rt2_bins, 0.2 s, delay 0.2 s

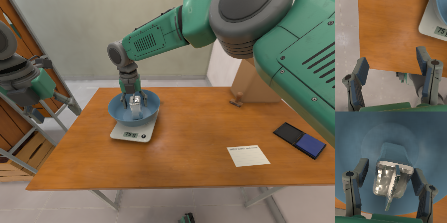R 567 50 87, 0 0 -100, -3 -100 0, 73. L 440 252 180, 15 2 -99, 18 -98 1, 80. Base. Head -10 42. Camera 126 -12 434, 73 -13 -67, -17 -98 0

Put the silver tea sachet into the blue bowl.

0 128 128 131 128 128 128 95 128 128 128 128 128 128 79 128 128 128 128 128
